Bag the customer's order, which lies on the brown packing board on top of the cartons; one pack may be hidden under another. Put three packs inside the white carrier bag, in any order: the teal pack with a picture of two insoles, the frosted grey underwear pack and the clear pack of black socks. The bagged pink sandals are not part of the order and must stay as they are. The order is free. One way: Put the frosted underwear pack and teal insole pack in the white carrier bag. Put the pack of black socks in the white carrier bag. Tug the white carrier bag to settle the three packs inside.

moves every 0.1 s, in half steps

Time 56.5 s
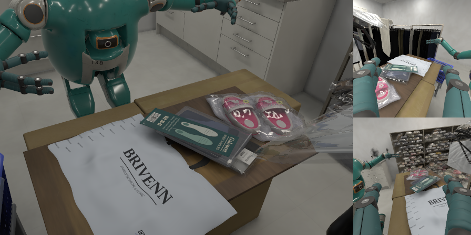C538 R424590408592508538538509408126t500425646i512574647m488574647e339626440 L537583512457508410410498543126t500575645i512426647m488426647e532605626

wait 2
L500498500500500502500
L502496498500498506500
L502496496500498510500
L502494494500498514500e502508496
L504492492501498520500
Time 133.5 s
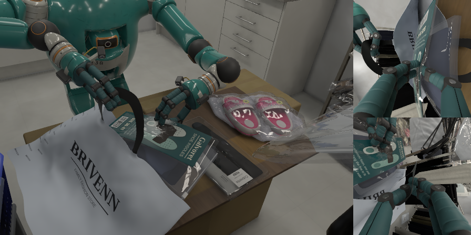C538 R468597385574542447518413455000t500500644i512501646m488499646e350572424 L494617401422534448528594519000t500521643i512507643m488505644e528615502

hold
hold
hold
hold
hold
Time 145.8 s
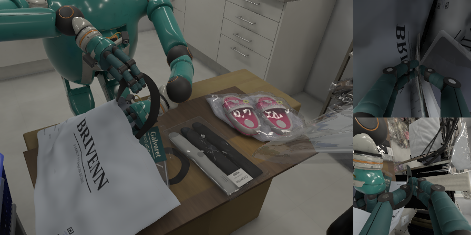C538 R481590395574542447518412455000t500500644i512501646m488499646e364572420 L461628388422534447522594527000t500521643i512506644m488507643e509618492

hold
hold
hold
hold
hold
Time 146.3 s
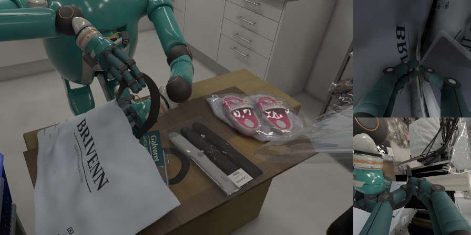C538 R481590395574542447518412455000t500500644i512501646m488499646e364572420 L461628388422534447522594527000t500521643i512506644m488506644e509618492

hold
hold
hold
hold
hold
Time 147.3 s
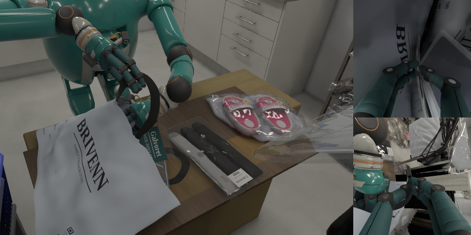C538 R481590395574542447518412455000t500500644i512501646m488499646e364572420 L461628388422534447522594527000t500521643i512506644m488507643e509618492

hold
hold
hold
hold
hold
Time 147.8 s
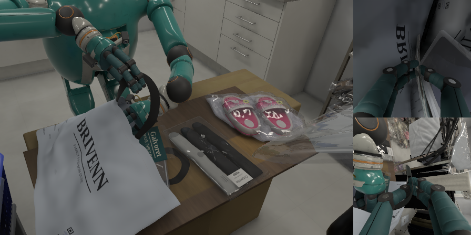C538 R481590395574542447518412455000t500500644i512501646m488499646e364572420 L461628388422534447522594527000t500521643i512506644m488507643e509618492

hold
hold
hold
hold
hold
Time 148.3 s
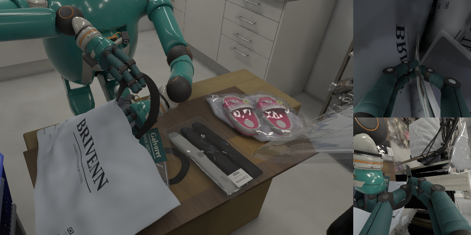C538 R481590395574542447518412455000t500500644i512501646m488499646e364572420 L461628388422534447522594527000t500521643i512506644m488507643e509618492

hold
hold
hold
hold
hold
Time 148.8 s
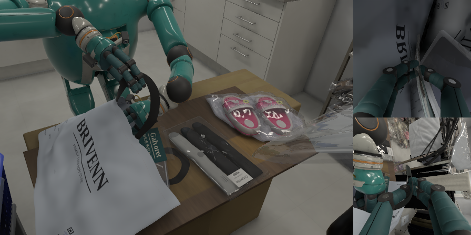C538 R481590395574542447518412455000t500500644i512501646m488499646e364572420 L461628388422534447522594527000t500521643i512505644m488507643e509618492

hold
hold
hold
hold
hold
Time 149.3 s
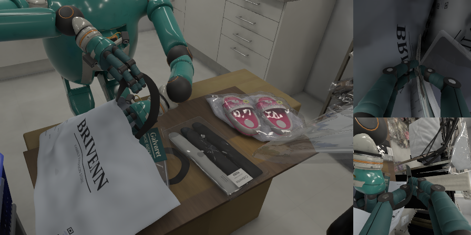C538 R481590395574542447518412455000t500500644i512501646m488499646e364572420 L461628388422534447522594527000t500520643i512505645m488507643e509618492

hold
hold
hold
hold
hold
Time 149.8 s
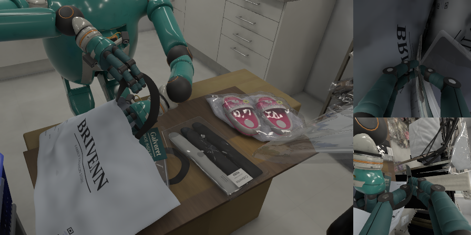C538 R481590395574542447518412455000t500500644i512501646m488499646e364572420 L461628388422534447522594527000t500521643i512506644m488507643e509618492

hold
Lt500481492m500512493
hold
L498508500498498500500
L492520500494494498500
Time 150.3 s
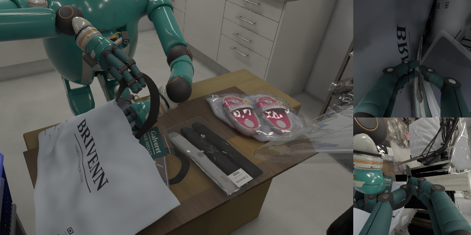C538 R481590395574542447518412455000t500500644i512501646m488499646e364572420 L461628388422534447522594527000t500521643i512506644m488507643e509619493

L490528500492492498500e503528518
L488530498492490498500
L492526498492486498500
L492520500492478498500
L496510502494472498500
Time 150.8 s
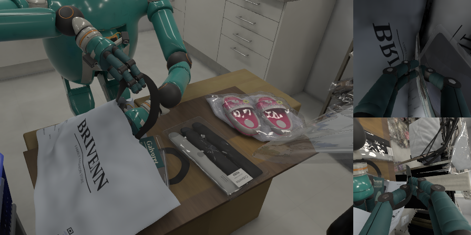C538 R481590394574542447518413455000t500500644i512501646m488499646e364572420 L458635388431531435521595523000t500521643i512506644m488507643e509628498

L494506504494468498500
L494504502492464498500
L494502502492464500500
L494500502492464500500
L494502502494464498500
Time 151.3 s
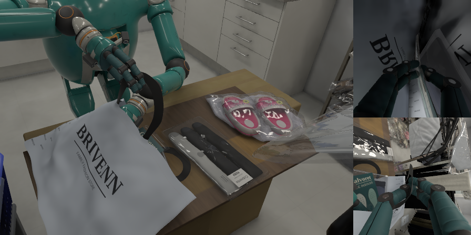C538 R481590395574542447518413455000t500500644i512501646m488499646e364572420 L457636388455527415514596524000t500522644i512507643m488510641e506639506

L494502502494462498500
L496502500494462498500
L496502500494462498500
L496500500492464496500
L498492502492472496500
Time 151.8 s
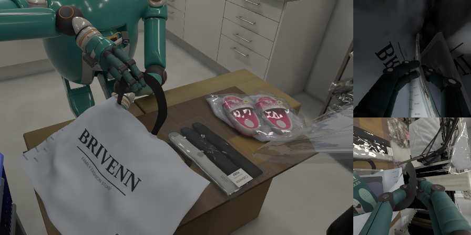C538 R481590395574542447518413455000t500500644i512501646m488499646e364572420 L457637388486523404508597522000t500523644i512508643m488510641e483649511

L500480502494482494500
L500472500494492492500
L498468498494498492500
L498464498494500490500m500509495
L500464498494502490500
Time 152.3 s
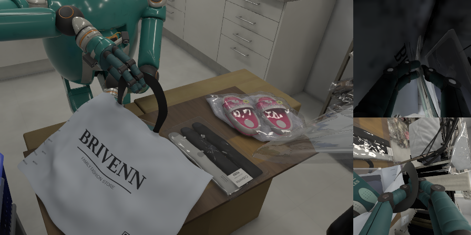C538 R481590395574542447518412455000t500500644i512501646m488499646e364572420 L457630388495519402511598518000t500523644i512508642m488510641e478649511

L502466498494502492500
L500466500494502492500
L498472500496500494500e512494492
L500486500498500498500
hold
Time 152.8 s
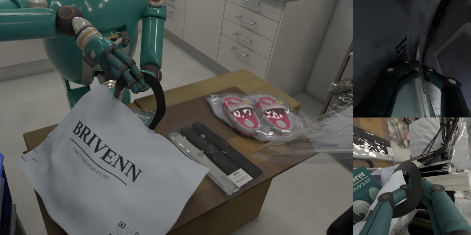C538 R481590395574542447518413455000t500500644i512501646m488499646e364572420 L457622388495514401518597513000t500523644i512508643m488510641e481647508

hold
hold
hold
hold
hold
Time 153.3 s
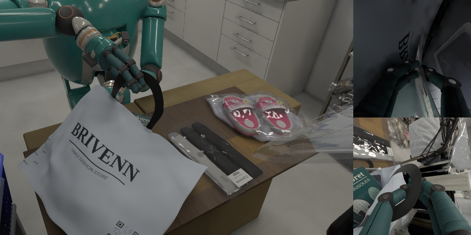C538 R481590395574542447518412455000t500500644i512501646m488499646e364572420 L457622388495514401518598513000t500523644i512508643m488510641e481647508

hold
hold
hold
hold
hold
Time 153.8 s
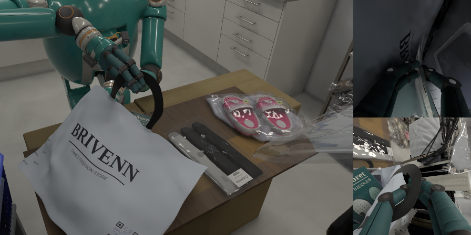C538 R481590395574542447518412455000t500500644i512501646m488499646e364572420 L457622388495514401518598513000t500523644i512508643m488510641e481647508

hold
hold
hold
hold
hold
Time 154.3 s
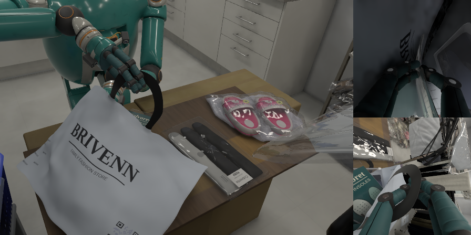C538 R481590395574542447518412455000t500500644i512501646m488499646e364572420 L457622388495514401518598513000t500523644i512508643m488510641e481647508

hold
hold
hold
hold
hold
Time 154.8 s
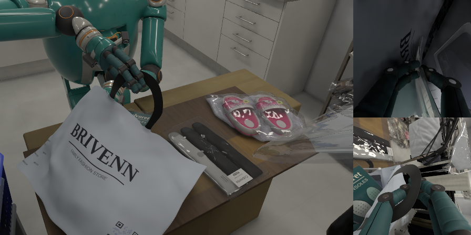C538 R481590395574542447518412455000t500500644i512501646m488499646e364572420 L457622388495514401518598513000t500523644i512508643m488510640e481647508

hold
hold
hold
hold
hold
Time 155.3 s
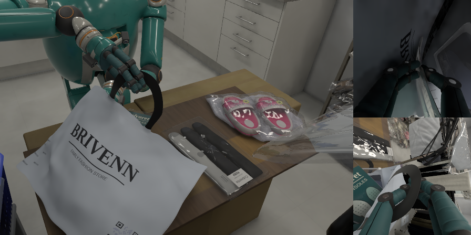C538 R481590395574542447518412455000t500500644i512501646m488499646e364572420 L457622388495514401518598513000t500524644i512508643m488511640e481647508

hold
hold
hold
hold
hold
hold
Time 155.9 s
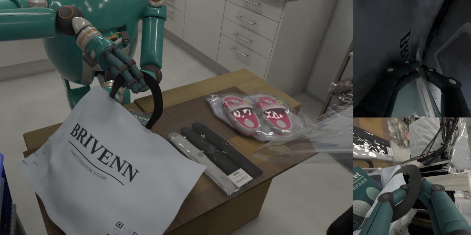C538 R481590395574542447518412455000t500500644i512501646m488499646e364572420 L457622388495514401518598513000t500524644i512508643m488511640e481647508

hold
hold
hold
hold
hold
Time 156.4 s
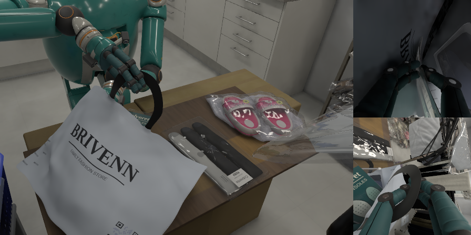C538 R481590395574542447518412455000t500500644i512501646m488499646e364572420 L457622388495514401518598513000t500524644i512508643m488510640e481647508

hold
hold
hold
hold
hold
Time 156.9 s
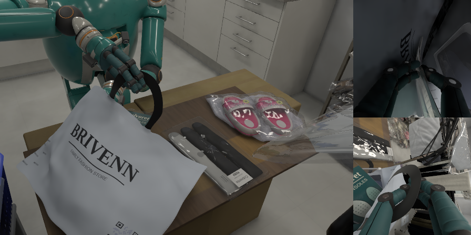C538 R481590395574542447518412455000t500500644i512501646m488499646e364572420 L457622388495514401518598513000t500524644i512508643m488510640e481647508

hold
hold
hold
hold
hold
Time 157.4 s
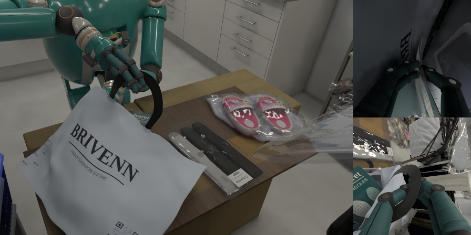C538 R481590395574542447518412455000t500500644i512501646m488499646e364572420 L457622388495514401518598513000t500524644i512508643m488510640e481647508

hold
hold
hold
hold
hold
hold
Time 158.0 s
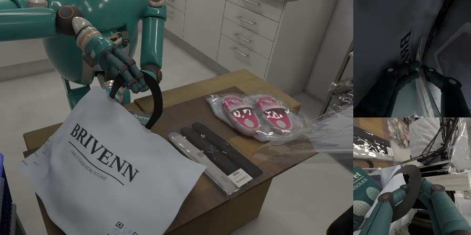C538 R481590395574542447518412455000t500500644i512501646m488499646e364572420 L457622388495514401518598513000t500524644i512508643m488511640e481647508

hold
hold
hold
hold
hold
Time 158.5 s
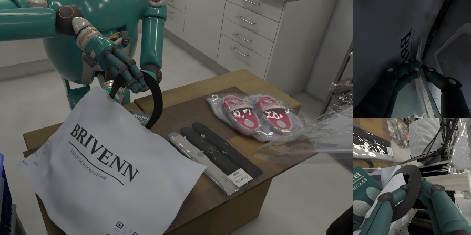C538 R481590395574542447518412455000t500500644i512501646m488499646e364572420 L457622388495514401518598513000t500524644i512508643m488511640e481647508

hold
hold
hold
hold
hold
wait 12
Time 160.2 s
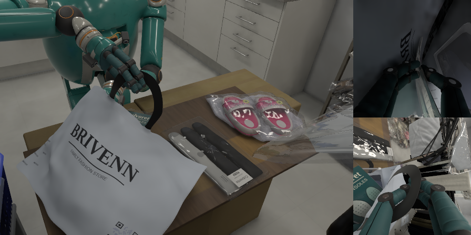C538 R481590395574542447518412455000t500500644i512501646m488499646e364572420 L457622388495514401518598513000t500523644i512508643m488511640e481647508

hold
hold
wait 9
L500508502502514502500
L502516502504530504500
L506518504504536504500
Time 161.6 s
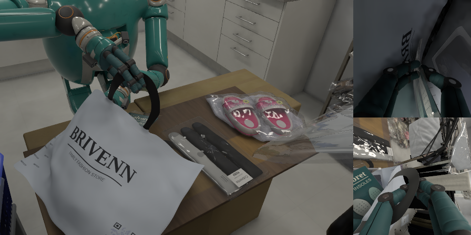C538 R481590395574542447518412455000t500500644i512501646m488499646e364572420 L457624388484515402518598512000t500523644i512508643m488511640e488647508

L504516504504536504500
L504516504506538504500
L504516504506538504500
L504514506506534504500
L504510506508532504500e570436486
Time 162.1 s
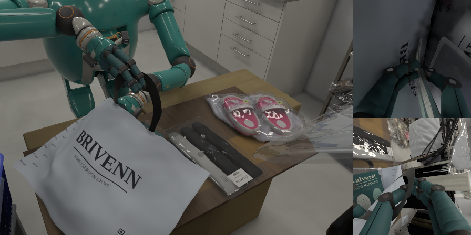C538 R481590395574542447518412455000t500500644i512501646m488499646e364572420 L457628389453518413518598510000t500523644i512508643m488511640e513635506

L504508506508532502500e548444485
L502508506508534500500e524460485
L500508506508534500500e501474482
L498504506508536502500
L496504508508538502500
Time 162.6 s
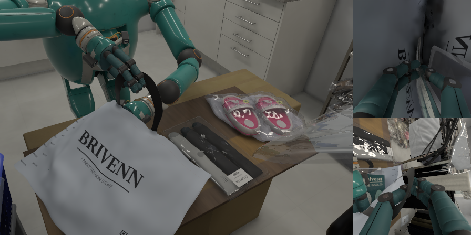C538 R481590395574542447518412455000t500500644i512501646m488499646e364572420 L457630391427523436521597511000t500524644i512508643m488511640e518625501

L496504508508538500500
L496502506504526500500
L498500502502512500500
hold
hold
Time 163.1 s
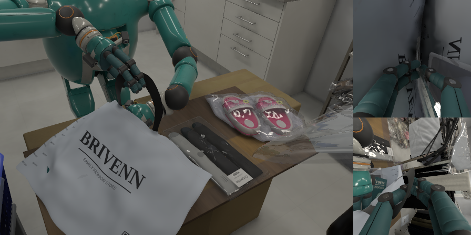C538 R481590395574542447518412455000t500500644i512501646m488499646e364572420 L457631392418524449523597510000t500524644i512508643m488511640e514621496

hold
hold
hold
hold
hold
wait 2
